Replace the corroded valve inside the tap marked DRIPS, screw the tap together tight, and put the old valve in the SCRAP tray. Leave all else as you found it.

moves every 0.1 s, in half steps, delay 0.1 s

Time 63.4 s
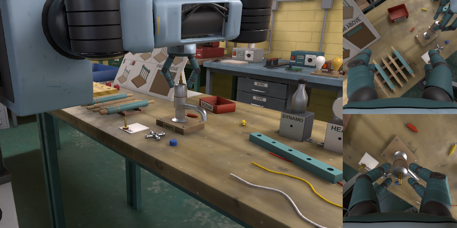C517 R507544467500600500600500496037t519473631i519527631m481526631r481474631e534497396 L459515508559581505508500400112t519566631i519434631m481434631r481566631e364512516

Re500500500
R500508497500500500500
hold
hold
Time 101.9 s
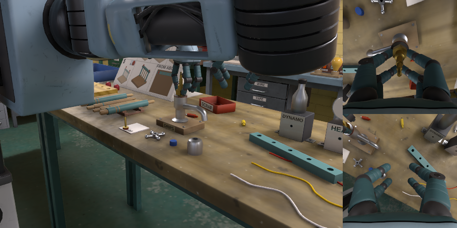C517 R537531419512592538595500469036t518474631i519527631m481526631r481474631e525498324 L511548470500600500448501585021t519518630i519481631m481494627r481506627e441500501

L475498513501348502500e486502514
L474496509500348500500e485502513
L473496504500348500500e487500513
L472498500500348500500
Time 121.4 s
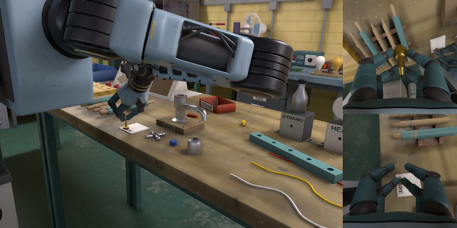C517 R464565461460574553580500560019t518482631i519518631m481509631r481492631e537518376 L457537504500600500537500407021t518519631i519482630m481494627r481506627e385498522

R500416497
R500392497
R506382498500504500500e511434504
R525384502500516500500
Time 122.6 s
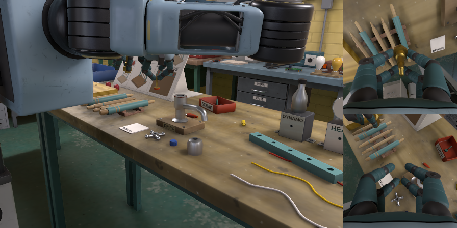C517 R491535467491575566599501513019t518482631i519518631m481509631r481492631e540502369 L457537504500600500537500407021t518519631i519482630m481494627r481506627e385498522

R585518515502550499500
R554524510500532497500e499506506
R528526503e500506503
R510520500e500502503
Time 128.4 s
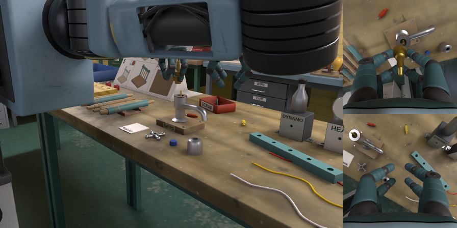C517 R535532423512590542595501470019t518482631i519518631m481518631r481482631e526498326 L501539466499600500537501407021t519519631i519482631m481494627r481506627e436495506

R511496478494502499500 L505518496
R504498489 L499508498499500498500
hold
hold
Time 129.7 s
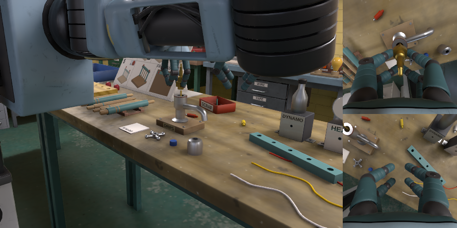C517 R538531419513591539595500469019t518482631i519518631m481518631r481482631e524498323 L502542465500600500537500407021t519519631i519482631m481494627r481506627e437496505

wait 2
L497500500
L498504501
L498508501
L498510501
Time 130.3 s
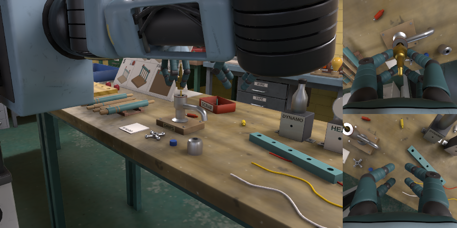C517 R537531419513591539595500469019t518482631i519518631m481518631r481482631e524498323 L502542466500600500537500407021t519519631i519482631m481494627r481506627e437497505

L497510500
L497512500
L497512500
L497512500
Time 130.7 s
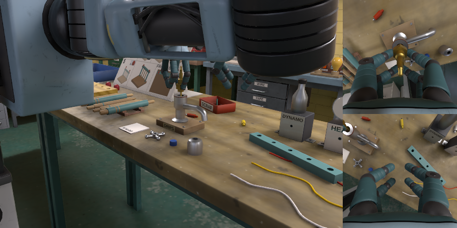C517 R537531419513591539595500469019t518482631i519518631m481518631r481482631e524498323 L502544466500600500537500407021t519519631i519482631m481494627r481506627e437498505

L496510501
L496510501
L497508500
L497508500
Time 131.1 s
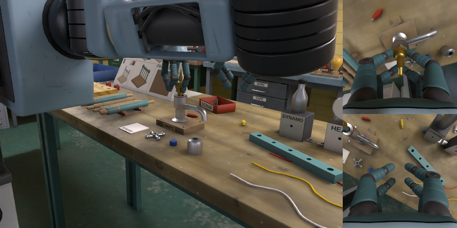C517 R537531419513591539595500469019t518482631i519518631m481518631r481482631e524498323 L502546466500600500537500407021t519519631i519482631m481494627r481506627e437499505

L497508500
L497506500
L497504500
L497502500
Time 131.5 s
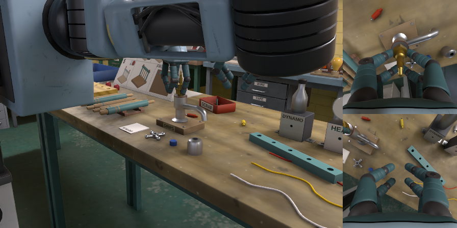C517 R537531419513591539595500469019t518482631i519518631m481518631r481482631e524498323 L502548466500600500537500407021t519519631i519482631m481494627r481506627e437499505

hold
hold
L495500504500520500500
L494500508500546500500
L494500515500582500500
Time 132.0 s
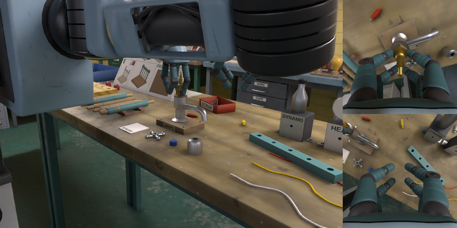C517 R537531419513591539595500469019t518482631i519518631m481518631r481482631e524498323 L502548466500600500536500407021t519519631i519482631m481494627r481506627e437500505

L495500519500612500500
L499500521500634500500e497500503
L503498523502644499500e497496503
L508498522502648499500e500496500
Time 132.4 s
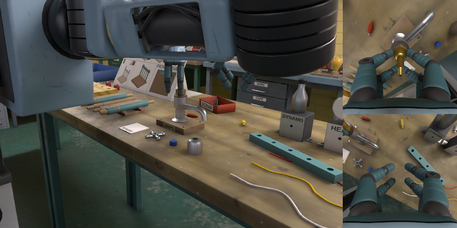C517 R537531419513591539595500469019t518482631i519518631m481518631r481482631e524498323 L502548468500600500485500401021t519519631i519482631m481494627r481506627e436500506

L511498520502650499500e505496496
L516498516500650500500e509500492
L517498512500650500500e514496489
L519498508500648500500e517500486
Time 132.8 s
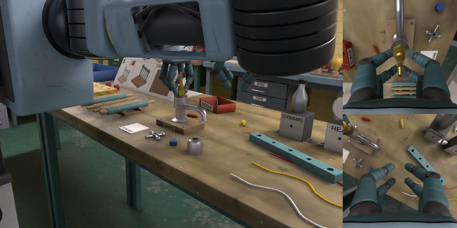C517 R537531419513591539595500469019t518482631i519518631m481518631r481482631e524498323 L504548471500600500418500443021t519519631i519482631m481494627r481506627e436500506

L520498502500648500500e514498486
L520498496500648500500e517498483
L519498492499650498500e517496483
L517498489499650498500
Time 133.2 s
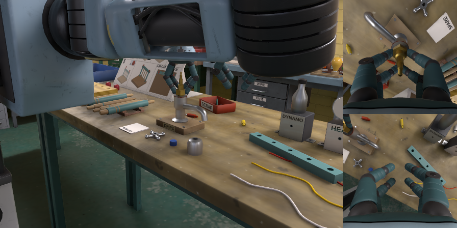C517 R537531419513591539595500469019t518482631i519518631m481518631r481482631e524498323 L508548472500600500402500519021t519519631i519482631m481494627r481506627e438499504

L513498484500650497500
L510498481502650499500
L506498479502650499500
L501498476500650500500e514500486
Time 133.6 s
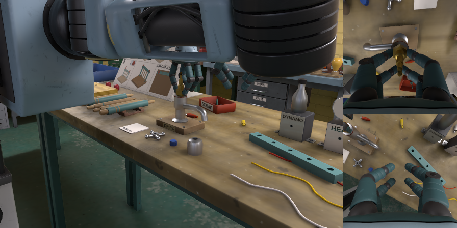C517 R538531419513591539595500469019t518482631i519518631m481518631r481482631e524498323 L511548470500600500447500585021t519519631i519481631m481494627r481506627e441499501

L497498477500650500500e510496490
L491498476500650500500e508496494
L487498477500650500500e503496495
L482498481500648500500
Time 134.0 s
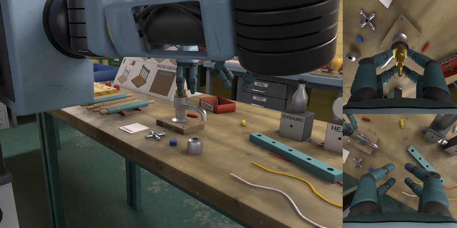C517 R538531419513591539595500469019t518482631i519518631m481518631r481482631e524498323 L511548466500600500525500597021t519519631i519481631m481494627r481506627e442499500

L479498484500648500500
L477498488500648500500
L475498492500648500500e494502508
L473498496500646500500e490500510
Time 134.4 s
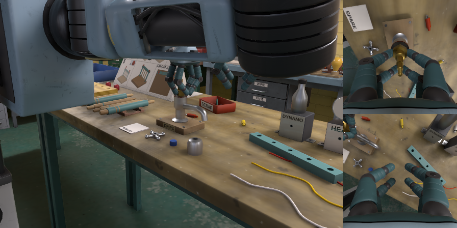C517 R538531419513591539595500469019t518482631i519518631m481518631r481482631e524498323 L509549463500600500587500549021t519519631i519481631m481494627r481506627e442499500

L474498500500636500500e489498512
L478498502500610500500e490500510
L483498504500582500500e492498506
L488498502500548500500
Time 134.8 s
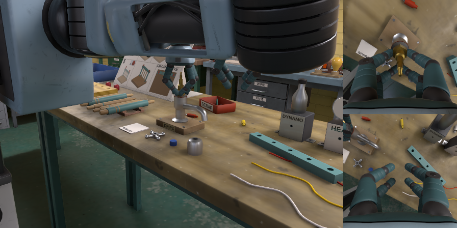C517 R537531419513591539595500469019t518482631i519518631m481518631r481482631e524498323 L506549463500600500597500477021t519519631i519482631m481494627r481506627e440500502

hold
hold
L496498501
hold
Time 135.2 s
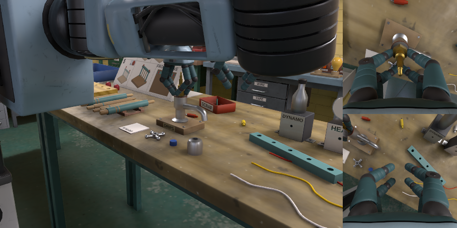C517 R537531419513591539595500469019t518482631i519518631m481518631r481482631e524498323 L505549463500600500590500457021t519519631i519482631m481494627r481506627e439499503

hold
Lt499489496i501518493m500506497r500494497
Lt500496499i500506498m500502499r500498499
Lt500501500i500499500m500499500r500501500
Lt500503500i500497500m500497500r500503500
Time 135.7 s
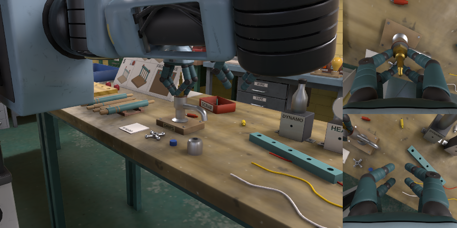C517 R537531419513591539595500469019t518482631i519518631m481518631r481482631e524498323 L505549463500600500590500457023t519520631i519481631m481493627r481506627e439499503

Lt500505500i500495500m500495500r500505500
Lt500508500i500491500m500486503r500515503
L497498500500502500500i500494500m500485503r500516503
Lt500502500m500486503r500514503
Lm500491502r500509502
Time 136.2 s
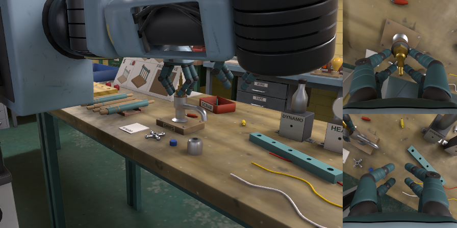C517 R537531419513591539595500469019t518482631i519518631m481518631r481482631e524498323 L505548463500600500590500457037t519527631i519474631m481483629r481517629e439499503

hold
L497500500500496500500r500503501
L500498500500478500500
L503498497500454500500
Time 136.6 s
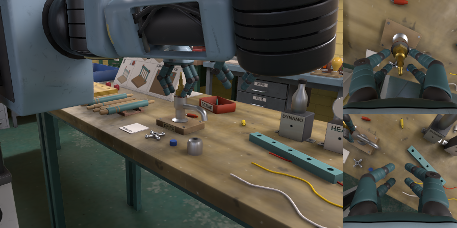C517 R537531419513591539595500469019t518482631i519518631m481518631r481482631e524498323 L505548463500600500590500457038t519527631i519473631m481474631r481525631e439499503

L510498497500416500500m500499500
L516498497500386500500
L520498502500364500500e516498484
L519498505502354499500e514496486
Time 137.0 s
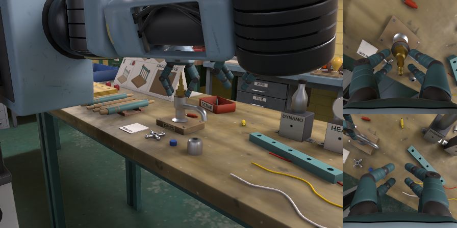C517 R537531419513591539595500469019t518482631i519518631m481518631r481482631e524498323 L506548463500600500600500492038t519527631i519473631m481474631r481526631e440500502

L519498510502350499500e511496488
L517500514502348499500e510496490
L512500518500348500500e506500495
L509500521500348500500e500498497
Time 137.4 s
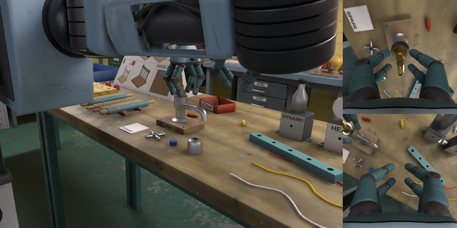C517 R537531419513591539595500469019t518482631i519518631m481518631r481482631e524498323 L510548464500600500576500566038t519527631i519473631m481473631r481526631e442499500

L503498523500348500500
L499498524500348500500
L493498524500348500500
L491498523500348500500e490502510
